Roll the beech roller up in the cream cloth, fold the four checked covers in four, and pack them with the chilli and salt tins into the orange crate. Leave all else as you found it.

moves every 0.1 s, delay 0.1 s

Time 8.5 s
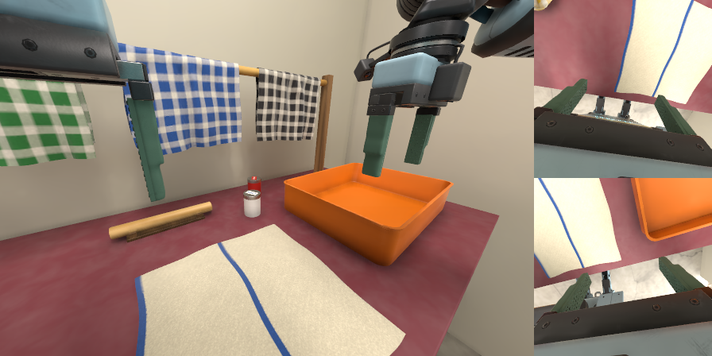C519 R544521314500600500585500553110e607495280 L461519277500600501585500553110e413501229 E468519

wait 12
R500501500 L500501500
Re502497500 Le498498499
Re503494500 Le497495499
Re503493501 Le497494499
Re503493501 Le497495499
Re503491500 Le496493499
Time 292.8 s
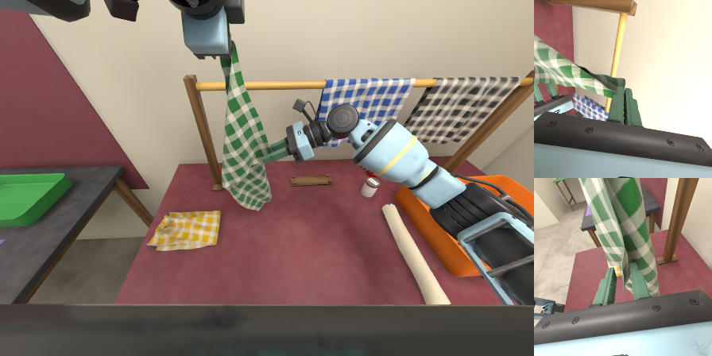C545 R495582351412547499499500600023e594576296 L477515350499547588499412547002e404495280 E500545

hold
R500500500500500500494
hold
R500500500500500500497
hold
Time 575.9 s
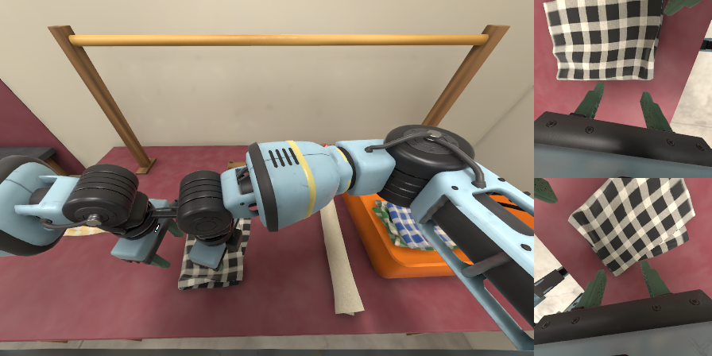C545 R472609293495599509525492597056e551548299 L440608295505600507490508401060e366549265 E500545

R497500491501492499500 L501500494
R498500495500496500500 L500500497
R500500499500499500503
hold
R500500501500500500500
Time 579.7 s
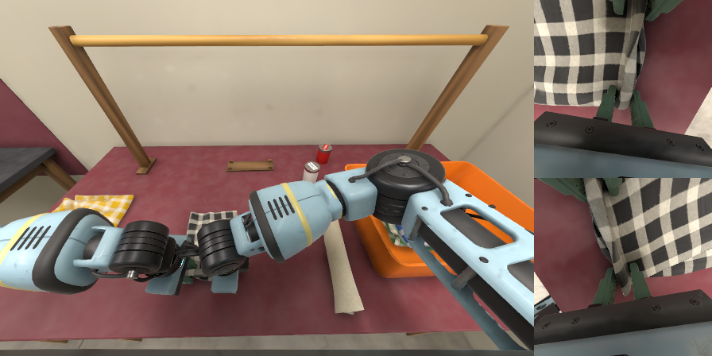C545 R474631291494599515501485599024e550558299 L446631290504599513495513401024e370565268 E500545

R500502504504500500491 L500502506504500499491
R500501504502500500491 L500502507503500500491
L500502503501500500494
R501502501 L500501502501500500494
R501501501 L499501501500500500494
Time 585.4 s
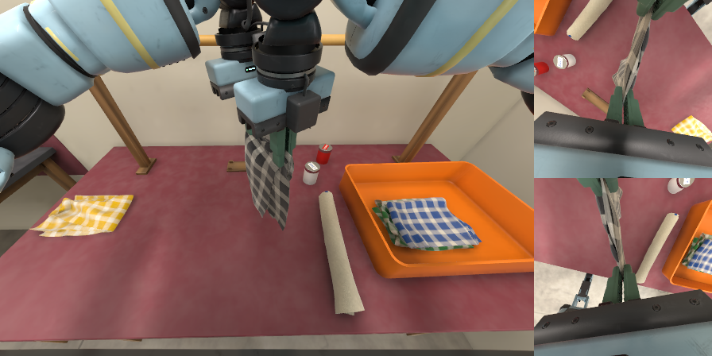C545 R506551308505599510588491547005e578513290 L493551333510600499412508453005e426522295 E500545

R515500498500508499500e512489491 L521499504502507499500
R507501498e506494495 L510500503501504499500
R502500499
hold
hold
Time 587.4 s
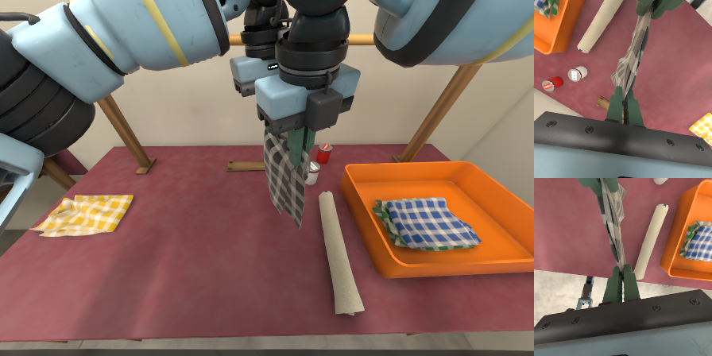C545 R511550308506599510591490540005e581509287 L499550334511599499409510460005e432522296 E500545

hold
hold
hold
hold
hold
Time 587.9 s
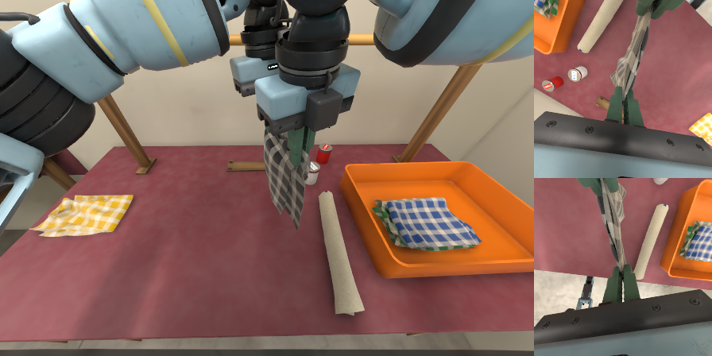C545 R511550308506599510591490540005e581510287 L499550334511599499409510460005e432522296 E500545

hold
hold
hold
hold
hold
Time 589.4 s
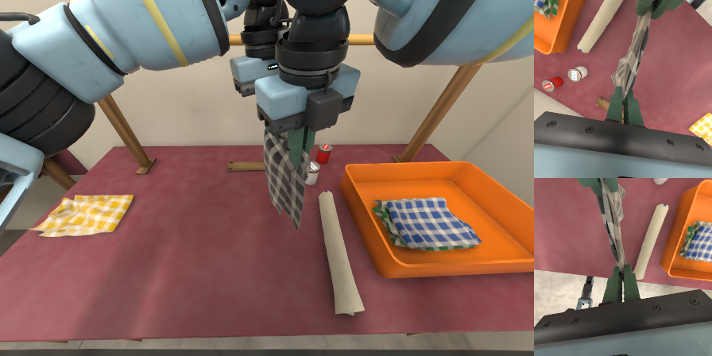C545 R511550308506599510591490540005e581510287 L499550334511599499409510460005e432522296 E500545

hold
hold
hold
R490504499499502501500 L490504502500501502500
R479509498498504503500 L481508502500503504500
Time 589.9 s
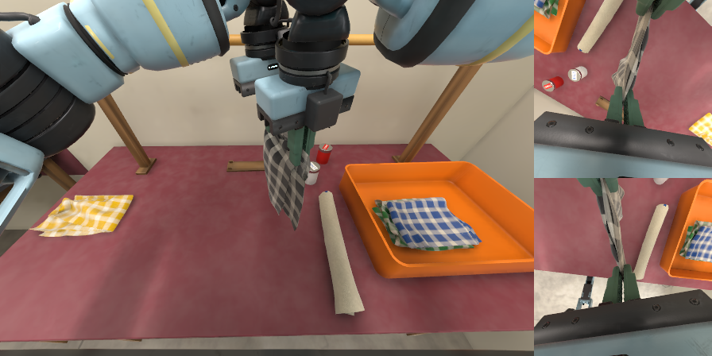C545 R510550308506599510591491540005e581510287 L499550334511599499409509460005e432522296 E500545

R467513498497506505500 L472512503499506506500e484497498
R461515498497508507500 L467515503498508507500e482495497
R459516498497508508500 L466515502498508507500e482498498
R460517497497508508500 L467517502498508508500e483498497
R460517497498508508500 L468516502498508508500e484499497
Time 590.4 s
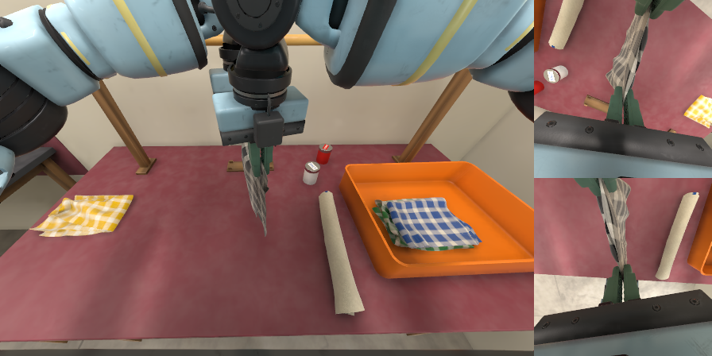C545 R492557307496600505596502528005e571512291 L484557334499600495404498472005e424521295 E500545

R461517497498508508500 L469516502498508507500e485496496
R460517497498508508500 L468517501499508507500e484494495
R458516497499508507500 L468516501500508507500
R458516496499508507500 L468516500500508506500
R459517496499507507500 L469517500499507506500
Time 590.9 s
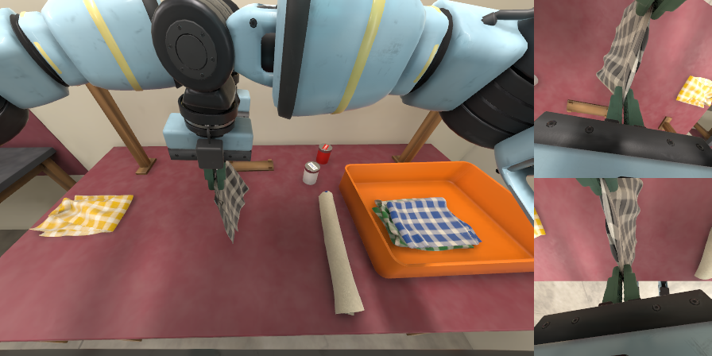C545 R469567307483598505598516511005e555519294 L466566334484599494402484489005e413520292 E500545

R463517497499507507500e476509501 L472517500499507507500
R468517497499507507500e481507500 L477517500500508507500
R477517497499507507500 L483518500500508506500
R486518497499506507500 L490519500500506506500
R495519497499503506500 L498520501500503505500
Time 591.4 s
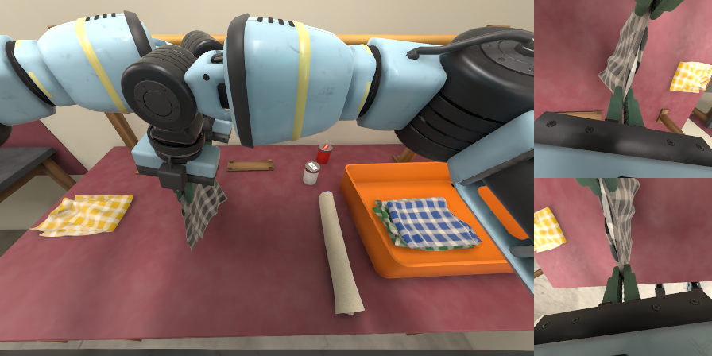C545 R456574306474596507596526498005e547522295 L456574334473596495404473502005e409522292 E500545

R503522497499500505500 L505522500501501504500
R508522497499499504500 L510522500501501504500
R512522497499500504500 L514522500
R519521497500500503500 L519521500501500502500
R523521497500499502500 L524522500
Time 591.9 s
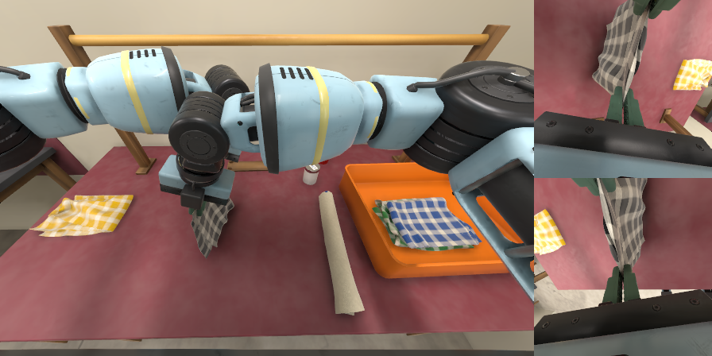C545 R460585306467594507594534496005e553529297 L460585333467594496406467504005e413527294 E500545

R525521497499499502500e527510502 L527522499500500501500
R525523497e525509501 L527523499500500501500
R525524497 L526524499501500501500
R525525496499499501500 L525525499
R524523497 L525523500
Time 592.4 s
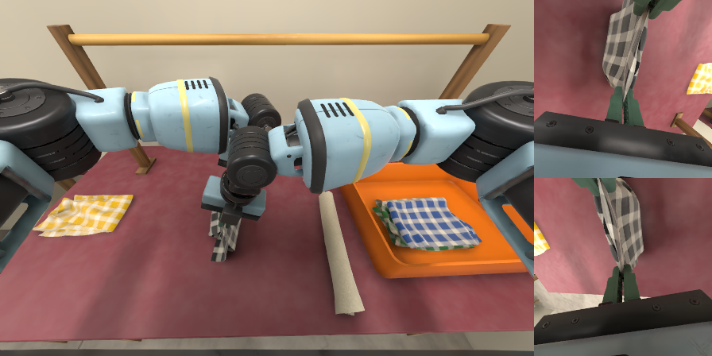C545 R474597306465593507593535496005e567534298 L474596333464593496407464504005e426533298 E500545

R523524497500499502500 L525525499500500501500
R523525497 L525525499
R523526497 L524526499
R522526497499499501500e519512496 L523526499501500501500
R521526497 L522526499e528516498
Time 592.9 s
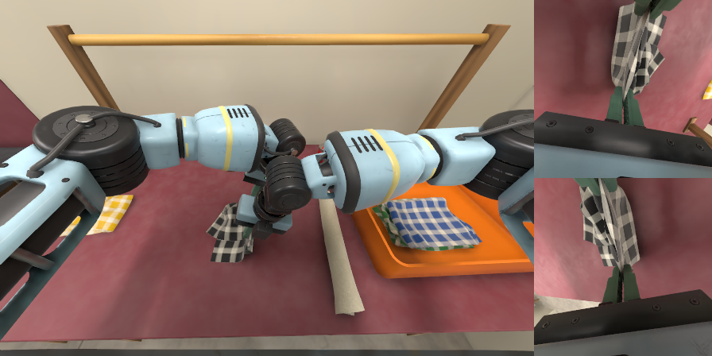C545 R488611305463593507593537497005e582542296 L488611332463593496407463504005e443543299 E500545

R520524497 L521525499e527515497
R519523498500500501500 L520523499
R517522498 L518520499500500500500
R516519498 L517518500
R514517498500499501500 L515516500
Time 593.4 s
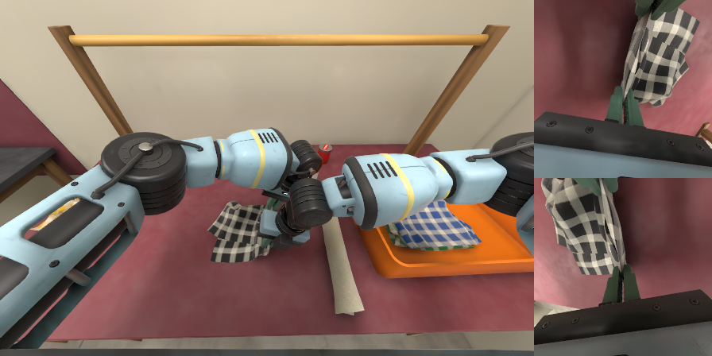C545 R498623305463592507593538496005e591548294 L499623332462592496407462503005e456552297 E500545

R513516498 L513514500
R509512498 L510511500
R505507498 L507507500
R502504499
L501501500
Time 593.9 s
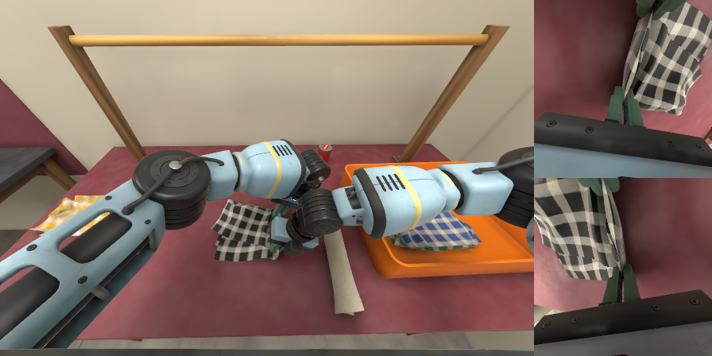C545 R502628305462592507592538497005e595551292 L503628332462592496407462503005e461556295 E500545

hold
hold
hold
R501500499499500500523 L500500501500500500523
R502500499 L502500501
R504499500 L505499500
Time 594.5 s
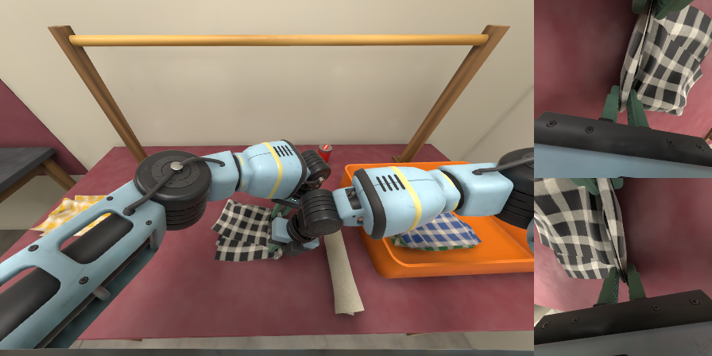C545 R503628304462592506592538497022e595552292 L503628332462592496407462503022e462556295 E500545

R506499500 L506499499
R508499500500500498500 L507499499500500498500
R509499500500500496500 L509499499500500496500
R510498501500500496500 L510498500500500496500
R511498500500500495500 L511498500500500495500
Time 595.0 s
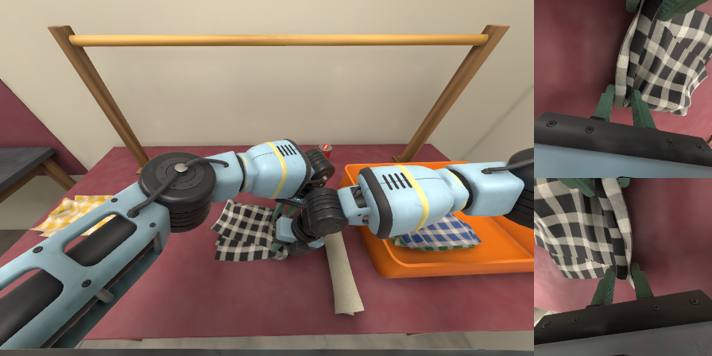C545 R507628304466594506594534497028e598550291 L508627332466594496406466503028e464556294 E500545

R512497499500500494500 L512497499500500494500
R511496499500500493500 L511495500500500494500
R510492500500500493500e498487501 L510491500500500493500
R508488500500500493500e495483502 L509487500499500493500
R506480500500500492500 L505479500499500492500
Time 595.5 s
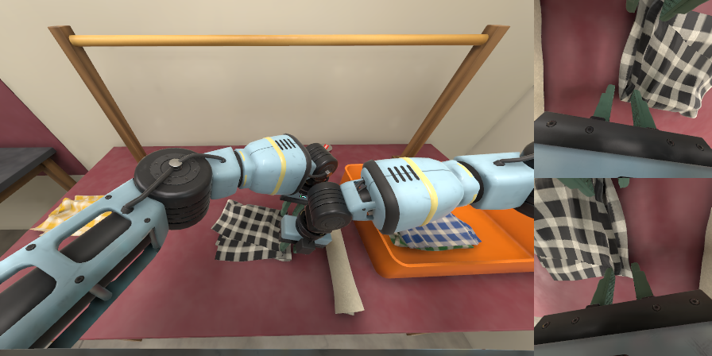C545 R512625304476597506597524497028e597546291 L513624332476597496403476504028e463555294 E500545

R503475500500499491500 L501475500500499492500
R498476501500496493500 L493475500501498494500
R495481501499493496495 L485479499501498496495
R493480501499490497500 L475478499502497497500e462489508
R492477502499487496497 L469475497502496498491e457487506
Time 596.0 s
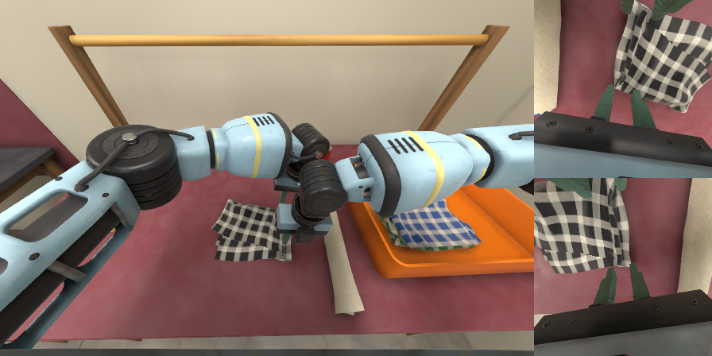C545 R512612304488599504599512506023e592536292 L508611331488599498401488500028e447546299 E500545

R490480501499485496500 L465478495502494498500e455484503
R490485500500485496496 L464484493502493497487
R490490500500487497500 L463491491501490497500
R490493500500488498495 L462494490501487498491
R490495500501488498500e487494503 L462497487500485498500
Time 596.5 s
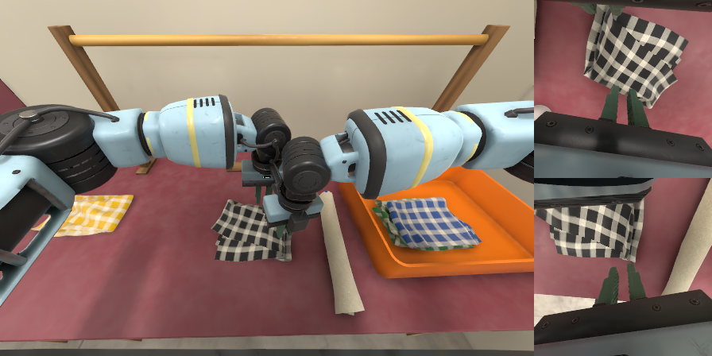C545 R506604304493600501595506531011e584531294 L489603327493600500402493484011e422540299 E500545

R491495499501487498500 L461497484500485498500
R490495498501487498500 L460497482500485498500
R490497498500488498496 L459498480500485498496
R490497497500488498500 L458497479500485498500
R491499497501488498495 L459498478500486498495
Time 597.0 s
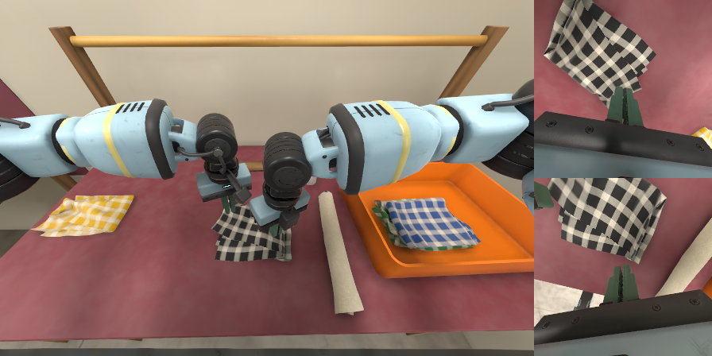C545 R502602304497600500586503551003e579530296 L469602318497600500409497459004e402539293 E500545

R492499497501490498500 L467499481500489499500
R495500498500494499500 L477499486500492499500
R498500499500497499500 L489500493
L497500498
hold
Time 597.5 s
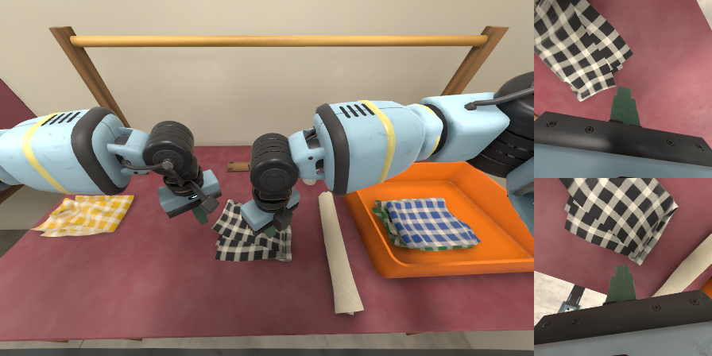C545 R499602302499600501579500562000e574530297 L456602311500600500416500446000e385540284 E500545

hold
R498503502500497501500 L502503498500496500500
R496507504500492502500 L504507495499492499500
R495511506501488502500 L506511492499488498500
R493513507501486502500e495507502 L507512490499486498500e500504501
R493514507501485502500 L507513490499485498500e500504501
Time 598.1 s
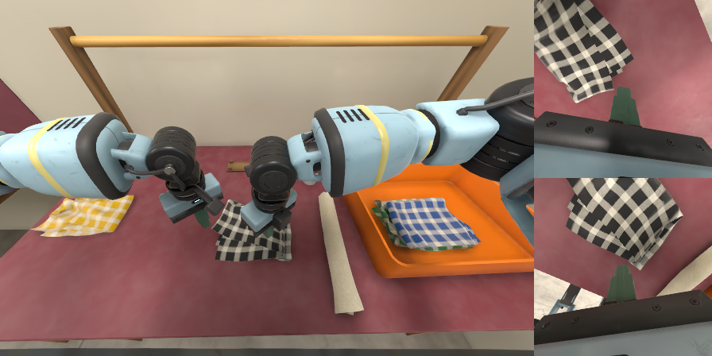C545 R497605304497600501572501569000e574533297 L458604309501600499422500437000e385541284 E500545

R493514507501484502500 L507514491499484498500e500506501
R494514507502484502500 L506514492499484498500e499507500
R495515506502484502500 L506515492499484498500
R495514505501484503500 L505515493500484498500
R495515504501485503500 L505516494499485498500
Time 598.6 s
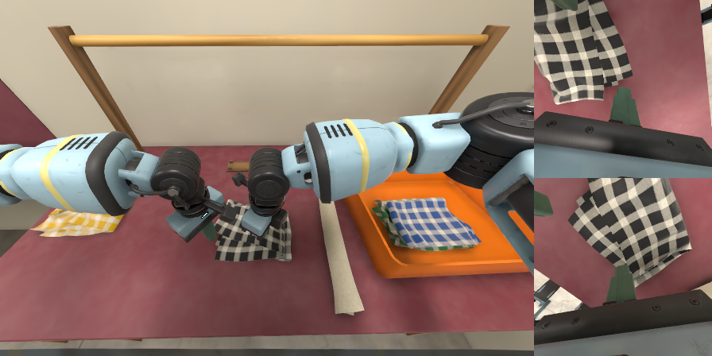C545 R494613308493600502546501589000e571539298 L462612304506600498447502415000e385546285 E500545

R496514504501485502500 L504516495499485498500
R496515504501485502500 L503516496499485498500
R497515504501489502500 L501516497500488498500
R497516503501493501500 L501518497500493499500
R497516502 L501519497500497499500e500508500
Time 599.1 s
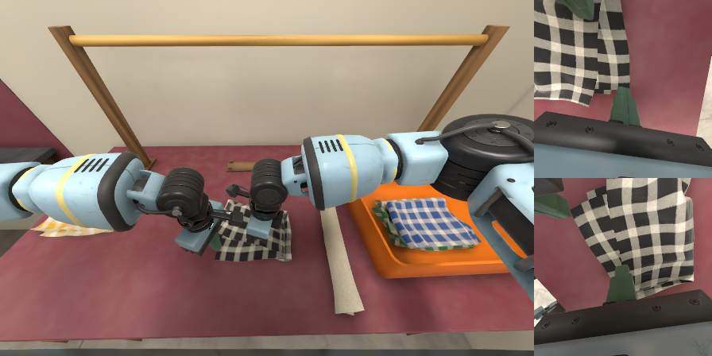C545 R492620310489599501524501597000e571544299 L463620302509600499469502405000e385550284 E500545

R498516502500499500500 L501519498
R499514502 L500516499
R500511501 L500512499
R500508500 L500509500
R500507500 L500506500
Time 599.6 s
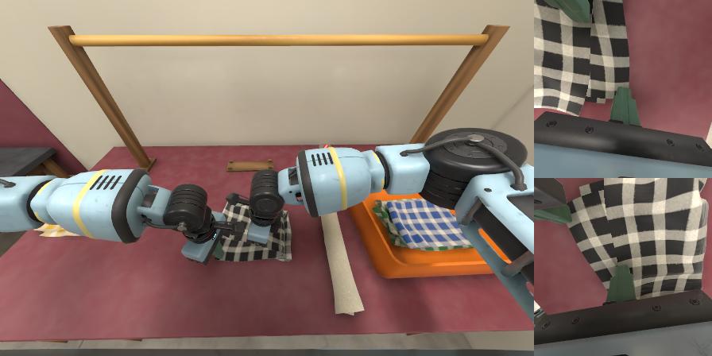C545 R491628311489599501521501598000e569549299 L463629301510599499471502404000e386555284 E500545

R500505500 L500504500
R500504500 L500503500
L500502500
hold
hold
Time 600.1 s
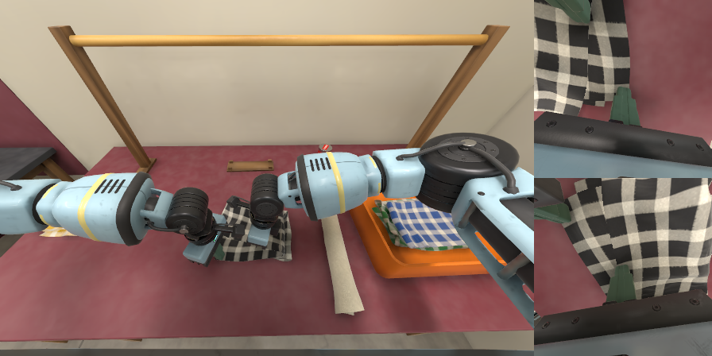C545 R491630311489599501521501598000e569551299 L463631301510599500471503404000e386556285 E500545

L500502500
R500501500 L500503500
R501501500
R502501500500499500500
R503500500500498500500e502496500
R504500500500498500500
R505501500500498500500
R505501500500498500500
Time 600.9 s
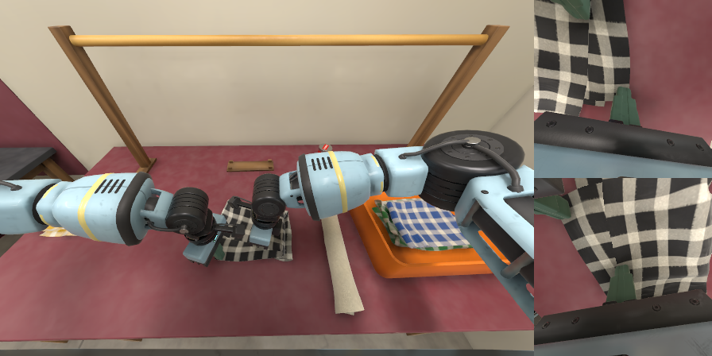C545 R492630311489599501519501598000e570550299 L463631301510600500471503404000e386556285 E500545

R506501499500498500500
R506500499500498500500
R507500499500498500500
R508501499500498500500
R509501498
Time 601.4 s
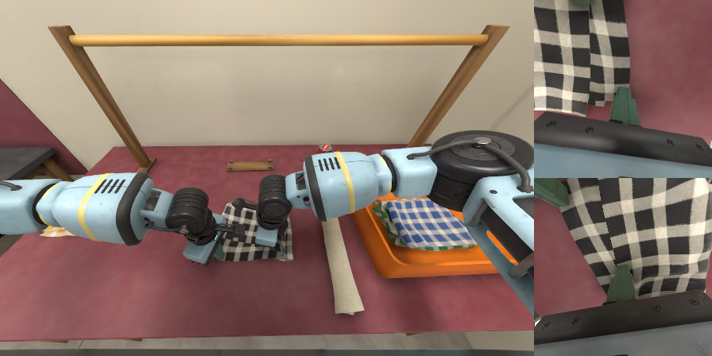C545 R495630310489599501515501599000e573550299 L463631301510600500471503404000e386556285 E500545

R510500498500498500500
R511500498
R510501498501498500500
R508501499
R507500500500499500500
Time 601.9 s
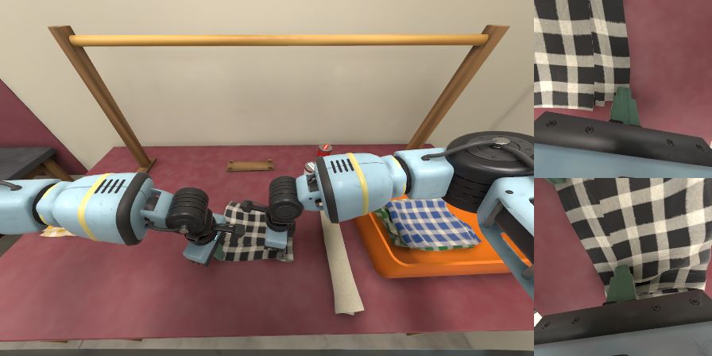C545 R501631309488599502511500599000e579549298 L463631301510600500471503404000e386556285 E500545

R504501500
hold
hold
hold
R500500499500499499500
R500500497500498500500
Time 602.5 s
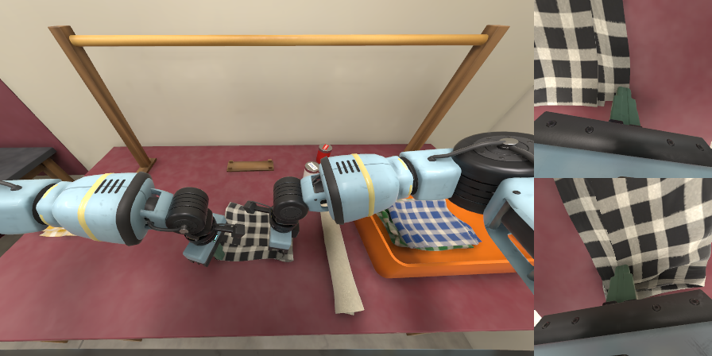C545 R502631309488599502511500599000e580549297 L463631301510600500471503404000e386556285 E500545

R500501495500497500500
R500501494500497500500
R500501494500497500500
R500501494500497500500
R501501494500497500500e499496500
